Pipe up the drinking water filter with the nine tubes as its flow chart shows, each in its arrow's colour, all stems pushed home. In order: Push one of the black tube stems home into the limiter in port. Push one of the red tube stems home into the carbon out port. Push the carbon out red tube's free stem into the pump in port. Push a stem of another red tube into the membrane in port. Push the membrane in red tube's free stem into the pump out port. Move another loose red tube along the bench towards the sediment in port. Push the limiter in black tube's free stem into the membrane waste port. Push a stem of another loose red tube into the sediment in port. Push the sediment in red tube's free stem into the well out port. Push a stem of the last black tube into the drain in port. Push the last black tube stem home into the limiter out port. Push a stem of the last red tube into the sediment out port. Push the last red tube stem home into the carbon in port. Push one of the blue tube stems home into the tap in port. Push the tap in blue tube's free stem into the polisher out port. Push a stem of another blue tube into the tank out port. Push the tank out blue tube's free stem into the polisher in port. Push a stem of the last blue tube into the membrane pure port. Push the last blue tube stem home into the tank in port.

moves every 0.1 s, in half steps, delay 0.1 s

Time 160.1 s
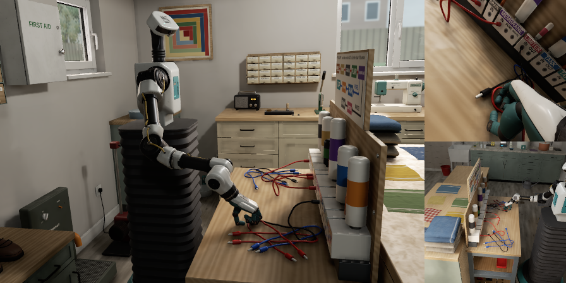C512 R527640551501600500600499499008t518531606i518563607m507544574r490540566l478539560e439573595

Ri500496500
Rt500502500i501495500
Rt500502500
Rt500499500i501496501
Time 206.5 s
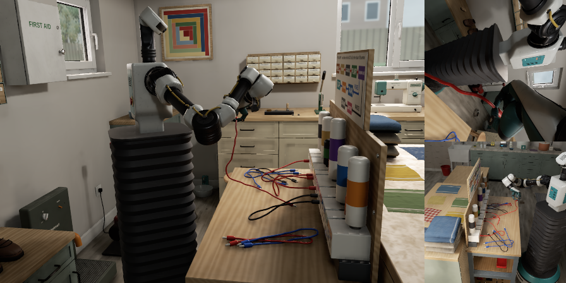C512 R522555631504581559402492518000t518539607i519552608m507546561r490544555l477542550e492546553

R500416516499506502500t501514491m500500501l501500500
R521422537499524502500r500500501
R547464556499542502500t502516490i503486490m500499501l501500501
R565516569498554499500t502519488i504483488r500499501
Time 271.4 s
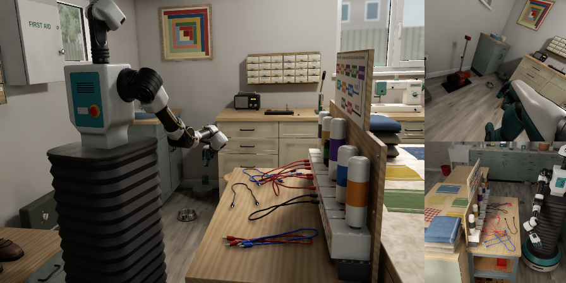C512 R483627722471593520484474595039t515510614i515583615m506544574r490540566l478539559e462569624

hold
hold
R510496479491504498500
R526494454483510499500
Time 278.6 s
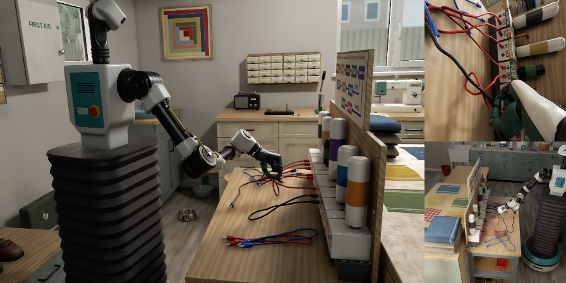C512 R564614605530582452585500552000t517538606i519554608m507546562r490544555l478542550e483576550

R568506500503430503500t505526480i506476480m500499501
R565508500503432503500t505527479i506476479
R559508498502438501500
R551506499502448501500
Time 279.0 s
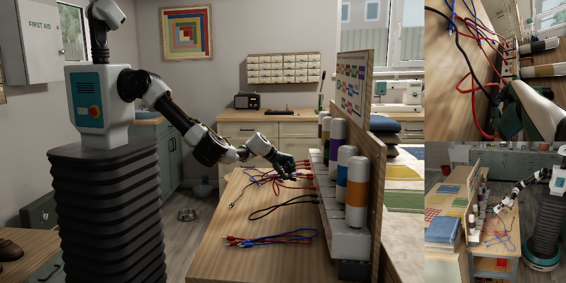C512 R578616606546583470554500584000t517539606i519554608m507545563r490544556l478542551e493562538

R541504498502458501500i506475479
R530502499502470501500
R517500499500482500500t505525481i506476481
R507496501500492500500t504522485i505479485m500501499r500500499l500501499
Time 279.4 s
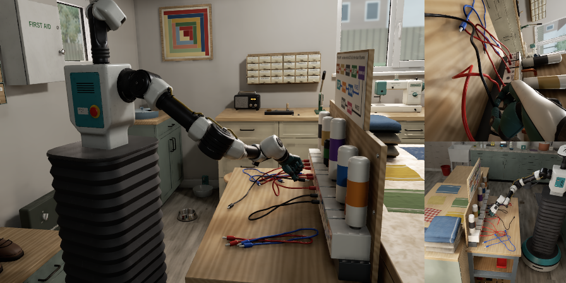C512 R586617606552584483531500595000t517539606i519554608m507545563r490544556l478542551e498555537

Rt503518488i504483488m500501498r500501498
R497496500t502514491i503486491
Rt502514492r499500500
Rm500500501r500500501l500499501
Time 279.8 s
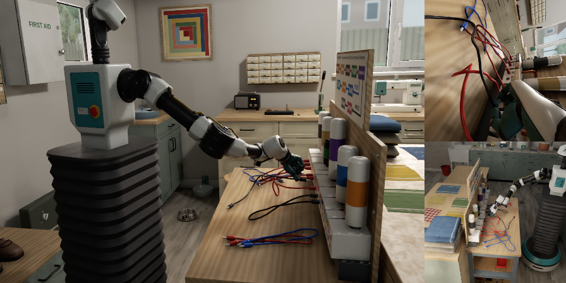C512 R587617606552584484529500596000t517538606i519554608m507546561r490544554l478543550e499555537

hold
Rr500500501
hold
R498502499500496497500
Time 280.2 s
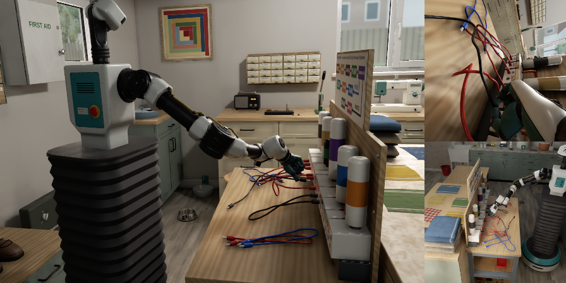C512 R587617606552584484529500596000t517538607i519554608m507546562r490544556l478542550e499555537

R503510497498490493500l501500500
R508514494498486490500
R514512493499486492500
R515506495500490494500
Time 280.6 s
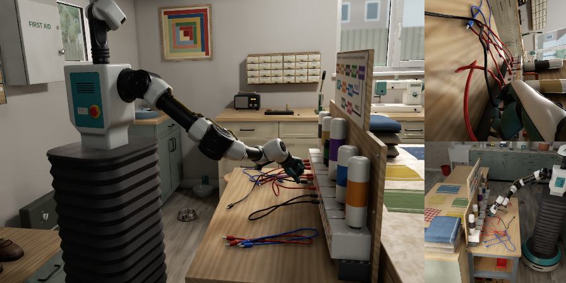C512 R588619605557581487522500597000t517538607i519554608m507546562r490544556l478542551e498556538

R513502498
R511498499
R510496498
R507496498
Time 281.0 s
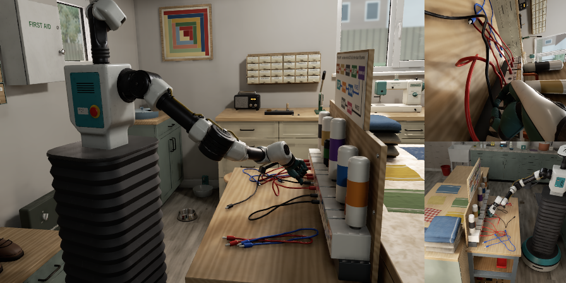C512 R591620605558581489519499598000t517538607i519554608m507546562r490544556l478542551e499557539

hold
R500496500
Rt502517489i503484489m500499501
Rt503520487i504482487
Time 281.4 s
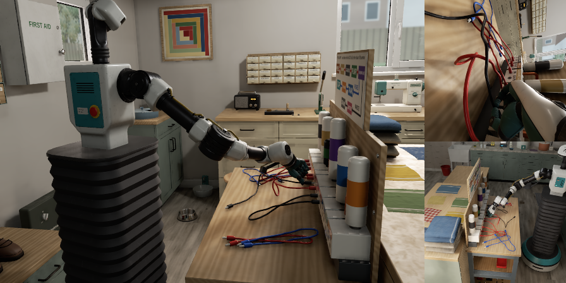C512 R592620605558581489519499598000t517538606i519554608m507546562r490544556l478542551e499557540

Rt504523484i505479484
R500496500t504525481i505477481
R503496500t505527479i506475479
R507496498498500499500
R511496496
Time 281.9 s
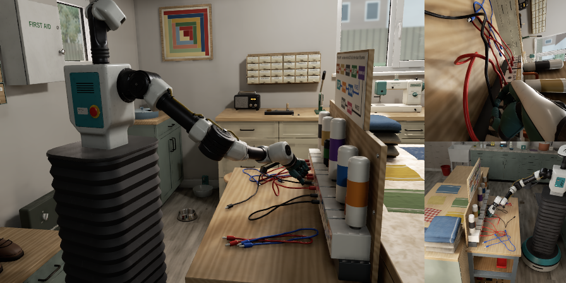C512 R592620605558581489519499598000t517539606i519554608m507545563r490544556l478542551e499557540

R517494496
R521492494500500497500
R522492495
R531492492
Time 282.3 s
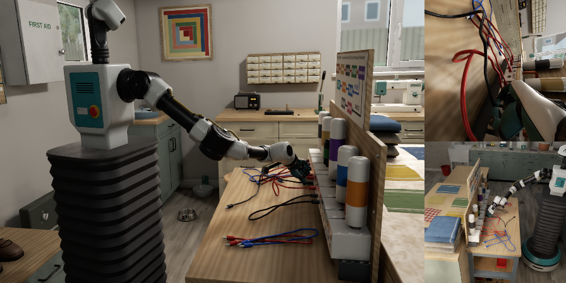C512 R594620604558580489520499598000t518539605i519554607m507545563r490544556l478542551e499558542

R533492492
R532492493
Rt504527481
R524492497i506475481
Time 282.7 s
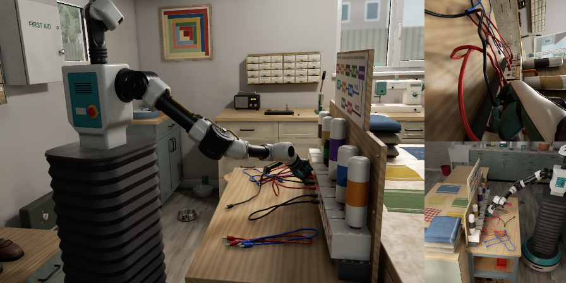C512 R595620603558580489520499598000t518539604i519553606m507545563r490544556l478542551e500558544

R511494499t504527482
R499498502
R495498503
Rt504527481
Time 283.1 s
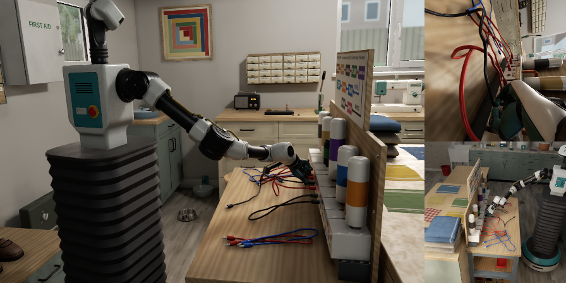C512 R595620604559580489520499598000t518539605i519553607m507545563r490544556l478542551e500558543

hold
hold
hold
R497498503t503520486i504482486m500500502r500499501l500499501
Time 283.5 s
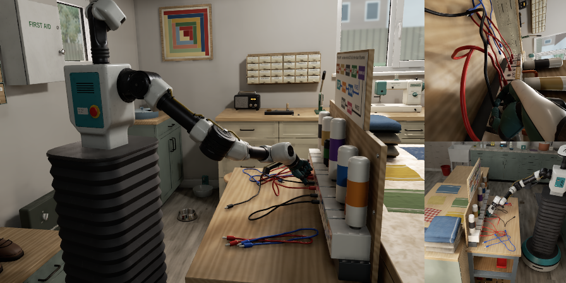C512 R595620604559580489519499598000t518539606i519554608m507545563r490544556l478542551e500558542

R496498502t501505496i501497496m500500504r500499504l501498505
R496496502t500491501i499511500m500499509r500496507
R496486502t499488502i498513500m500499506r500498507l501499507
R495474503t499486503i498514501
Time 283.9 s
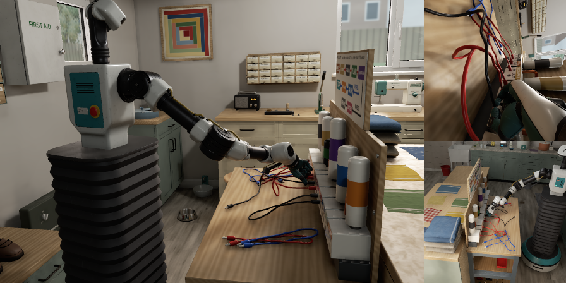C512 R595620604559580489519499598001t518535605i519559607m507544570r490541562l479540555e499558542

R493464502t500493501i499505501m499500504r500500502
R487458502t500499499r500500502
R479458500497500503500t500502499i500498500
R465462501494500508500m500500501
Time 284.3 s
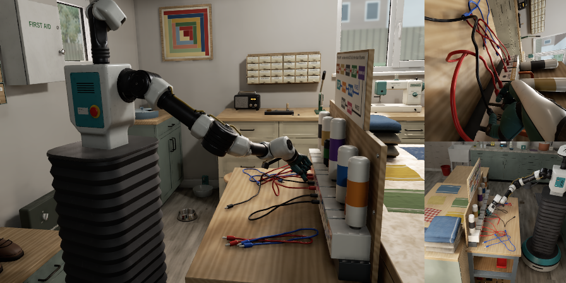C512 R594614604559580489519500598015t517526607i517568608m506543574r490540565l479539559e501553539

R435476502485498521500
R402494501477498536500
R379514497471494549500
R372528493472490558500
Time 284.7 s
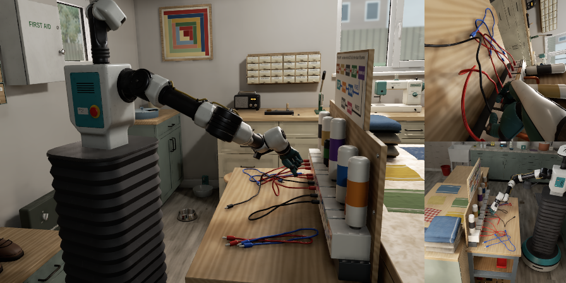C512 R580612604547586481517513598013t517527607i517567608m506543574r490540566l479539559e505540533

R375532493476482559500
R379532494483474559500
R385530494492466559500
R390528496499462557500
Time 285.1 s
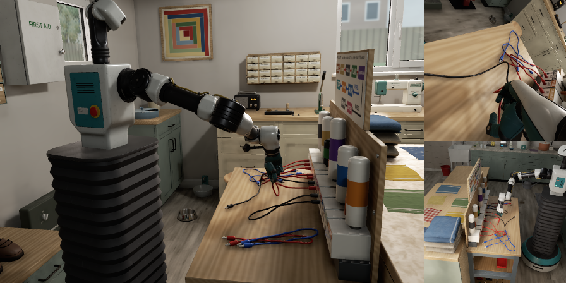C512 R557619602516594471497530595013t517527607i517567608m506543574r490540566l479539559e508533533

R393528496506458555500
R398526497510456553500
R406524496511456549500
R415522498511458546500
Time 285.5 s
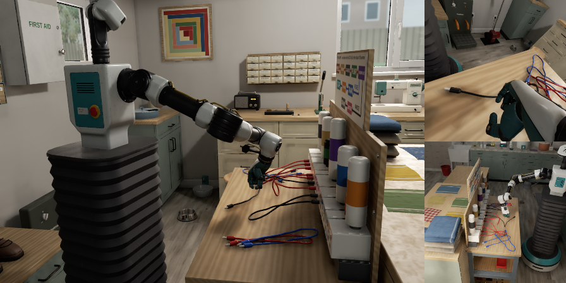C512 R536624601491596474462520590013t517527607i517567608m506543574r490540566l479539559e506541535

R426518500510464540500
R438514502507468535500
R453510502504476527500
R466506500502480520500
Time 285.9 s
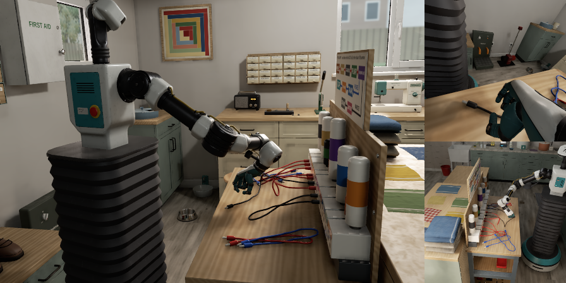C512 R523628600473593476439503579013t517527607i517567608m506543574r490540566l479539559e501554541

R482502500
R492498501502496504500
hold
R497496500500500500500
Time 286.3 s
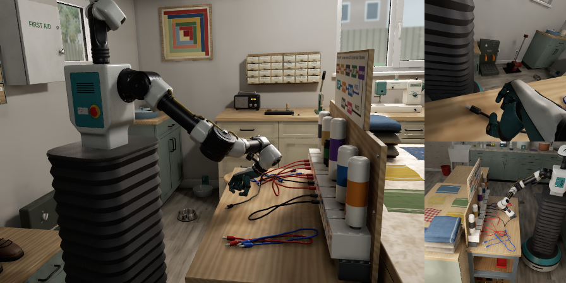C512 R519629600468591475434498575013t517527607i517567608m506543574r490540566l479539559e499559545

hold
R494504495t500501499i500498499
R486518483500504500500t501505498i501494498m500500498r500500498l500500499
R481534473500506500500t500502499i500497499m500500499r500500499l500499500
R479542469500506500500t501506498i501494498m500500498r500500498l500500498
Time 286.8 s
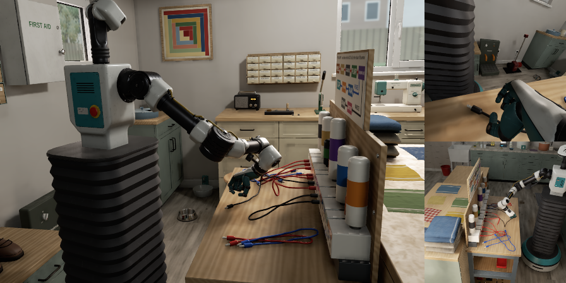C512 R519630599468591475435498576010t517529606i518565607m506543574r490540566l479539559e499559544

R483544477501504498500t500498501i500503501m500501501r500500501l500500501
R489538488
R494526495498502499500
R497512500m500500501
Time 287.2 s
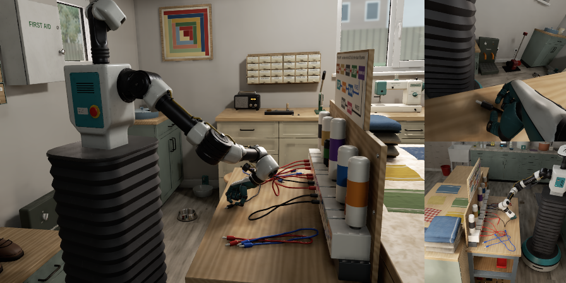C512 R516639595468592476437498578009t518530606i518565607m506544573r490540565l478539559e496561541

hold
hold
Rt500504501i500496500
Ri500496501
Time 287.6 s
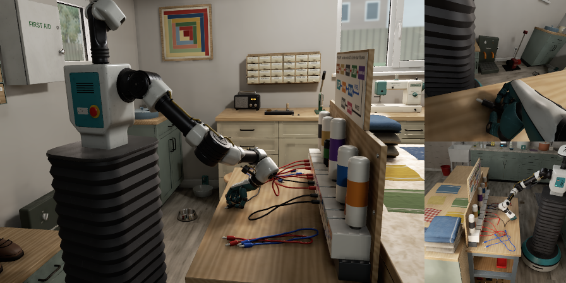C512 R515640595468591475437499578011t518529605i518566607m506544574r490540566l478539560e495562542

Ri500496501
Rt499503501i500496501
Ri500495500
Rt499502500i500495500
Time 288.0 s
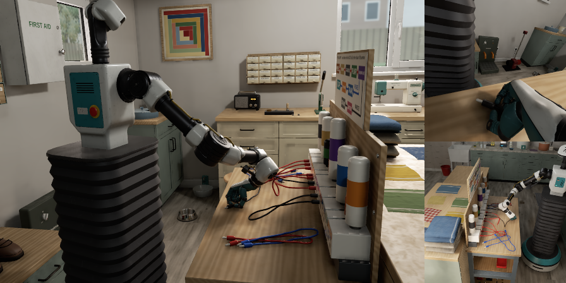C512 R515640595468591476437499578004t518533606i518561608m506544574r490540566l478539560e495562542

R498502499500500500500t499503500i500495500
Ri500495500
Rt499503500i500495500
Ri500495500
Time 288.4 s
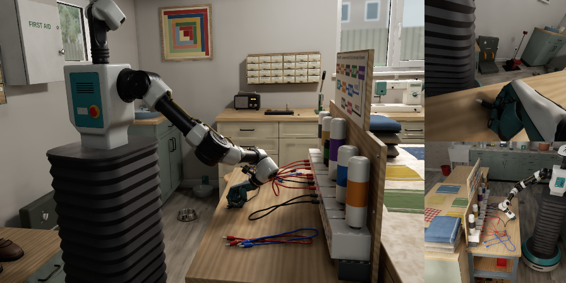C512 R515640594468592476437499578000t518535606i519555608m506544574r490540566l478539560e495562542

Rt499499500i500499500
Rt500510495i502490494m500500499r500500499l501500499
Rt502520487i504482486m500500497r500500497l501500497
Rt503527481i506476480m500500497
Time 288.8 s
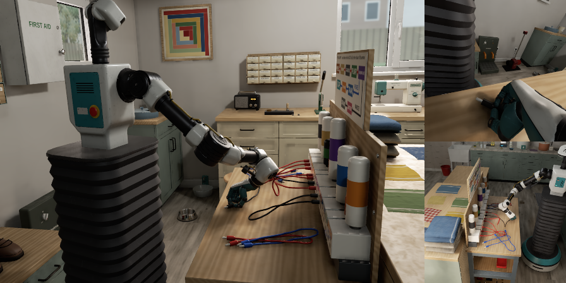C512 R515640594468592476437499578000t518537605i519553607m506544573r490540565l479539559e495562542

Rt503525482m500500497r500500497l501500497
Ri505477482m500500497r500500497
Rm500500497l501500498
Rm500500497r500500497l500500498
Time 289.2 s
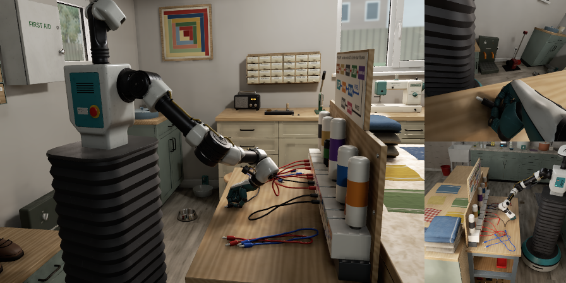C512 R515640594468592476437498578000t519538605i519553606m506544569r490540561l479539556e495562542

Rt503525482m500500497l500500498
Rm500500497r500501497l500500498
Rm500500497l500501498
Rm500500497r500501498
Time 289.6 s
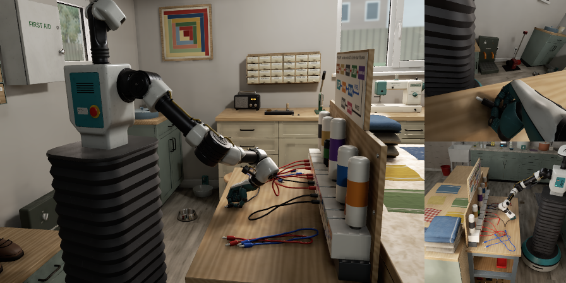C512 R515640594468592476437498578000t519538605i519553607m506544565r490541558l479539553e495562542

R499496502m500501498r500501499l500501499
R499476502l500501499
R499452502498502499500i506476481r499501499
R500430497486508498500t503522485i505478484m500501499l500501499
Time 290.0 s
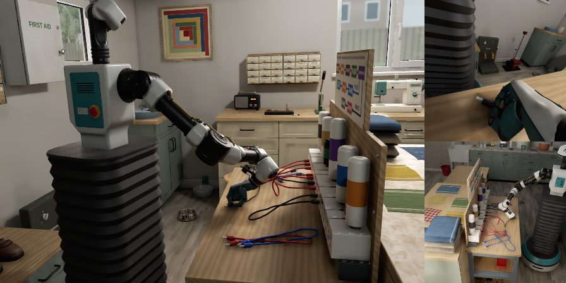C512 R516638594468591476437498578000t519538605i519554607m506545563r490542557l478541551e496562541

R497424492473518498500t502519488i504481487m500501498r500501498l500501498
R495438485460530498500t501515492i503485491r500501498
R494458482453538497500t502517490i504483489r500501499
R496478483450544494500t502520488i504481487m500500501l500500501
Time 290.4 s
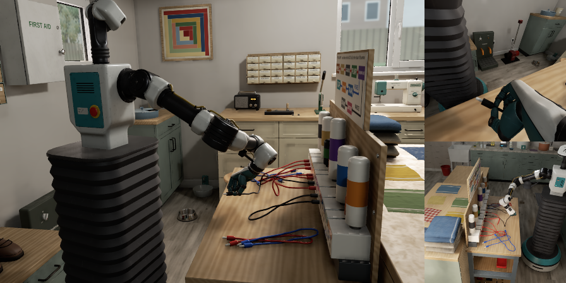C512 R515626592465586464448515584000t518537606i519553608m506546561r490543555l478542550e502548535

R497486485450548491500l500500501
R499492486451548490500t501515491i503485490m501500500r500501500
R499494489454550487500t501513493i503486492
R501496490458552485500t501513492
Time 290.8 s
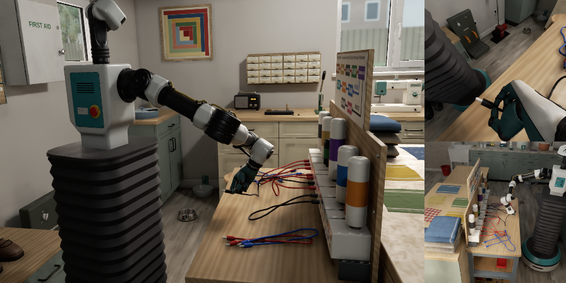C512 R515624588456574449477545586000t518537606i519553608m507546562r490543555l478542550e504542532

R504496493462554480500m499500501
R505496494466556479500t501514492r500500501
R505496497470558477500
R507496498470558477500
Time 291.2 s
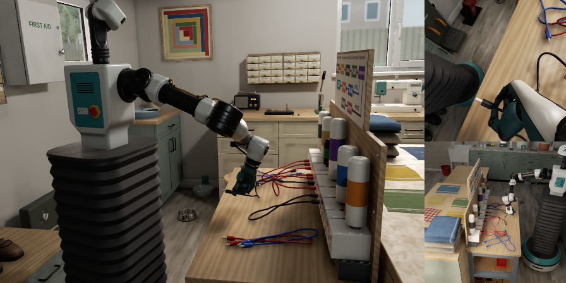C512 R515623586446568449513566574000t518537606i519553608m506546562r490544555l478542550e506536531

R507496498473554477500
R504496501480536483500
hold
hold
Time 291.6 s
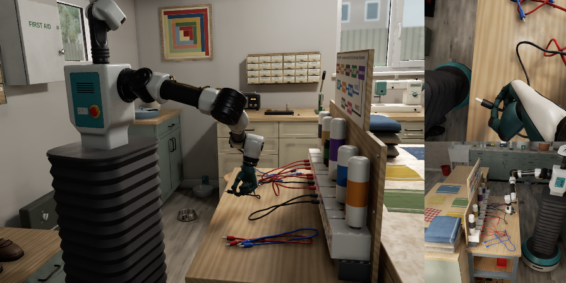C512 R517623586441567456541572555000t518537607i519553608m506546562r490544556l478542551e509526532

hold
R503496500488522492500
R508496499478544486500
R513496500473560482500
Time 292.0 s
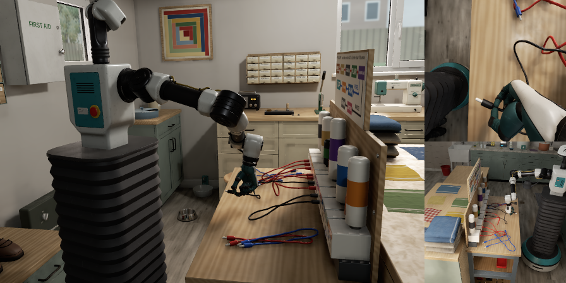C512 R517623586439567458547574548000t518537607i519553608m506546562r490544556l478542551e509528531

R516496500476562482500
R517496501478564479500
R520496501481562476500
R520496501484562473500
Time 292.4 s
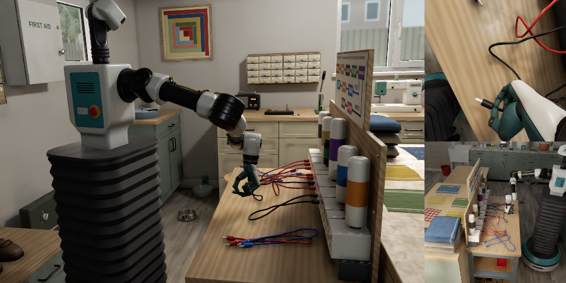C512 R520623587433570474569571513000t518537607i519553608m506546562r490544556l478542551e508530531

R521494503486560470500
R521494503486560467500
R523494504486560467500
R521496503488560468500
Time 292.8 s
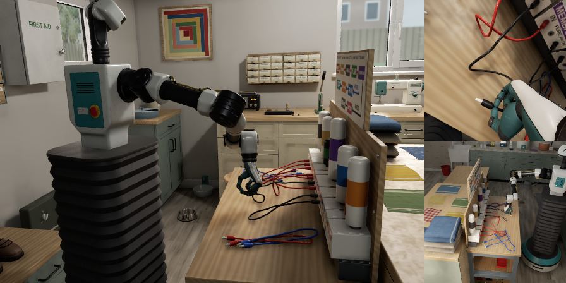C512 R525623588441581491580556477000t518537607i519553608m506546562r490544556l478542551e508528531

R523496501488560468500t501515491i503485490
R523498501489560467500t502518489i504483488
R523498501492560467500t501515491i503485490
R523498501494560464500t502518489i504483488
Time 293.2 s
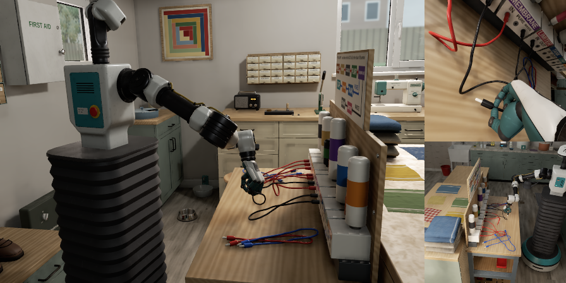C512 R530623589459591505573536442000t518537606i519553608m506546562r490544556l478542551e501544529

R524496499498556462500
R524498499501554459500t501515491i503485490r500500499
R525498498504554456500t501514492i503486491
R523500498505554454500
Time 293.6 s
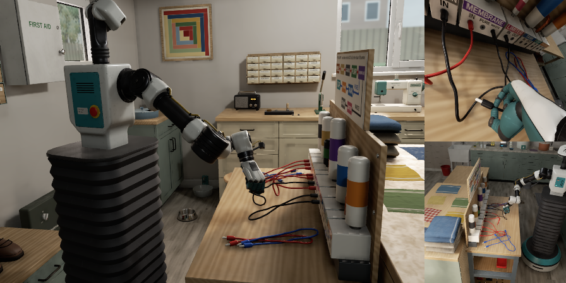C512 R536624589487598515554520418000t518537607i519553608m506546562r490544556l478542550e493556530

R521498497505550457500t502517490i504484489
R518500497505546460500t502514492i503486491
R518498497506542463500
R514500499504534467500
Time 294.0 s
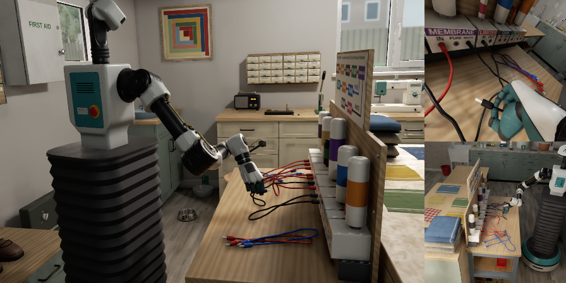C512 R542624588519596518528512405000t518537607i519553608m506546562r490544555l478542550e485568535

R510498498502528473500r499500500
R506498500500516484500
hold
hold
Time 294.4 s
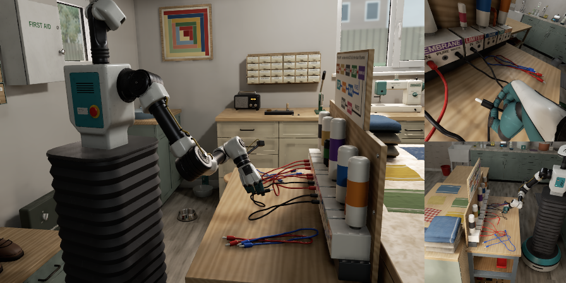C512 R544624588536592515514510402000t518537607i519553608m506546562r489543555l478542550e479574539

hold
B500500499
B502501490
B507503473
B512505454
